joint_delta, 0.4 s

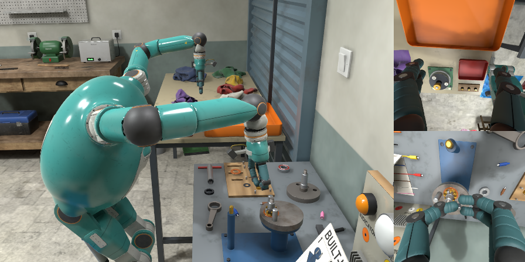R joints 128 93 -98 103 -80 81 119, 519 -373 200, 14 -6 -99, -12 99 -7, 0, tips 0 -10 129, 12 7 130, -12 8 131. L joints 125 122 -87 109 -72 100 -75, 362 499 252, 1 -1 -100, 0 -100 1, 126, tips 0 75 145, 12 -74 147, -12 -74 147. Torso joints 397. Base. Camera 344 -1220 726, 0 92 -38, 100 -1 -2

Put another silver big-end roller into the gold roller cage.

R495513502489493506488499t500501499i500500500m500498499 B500500500
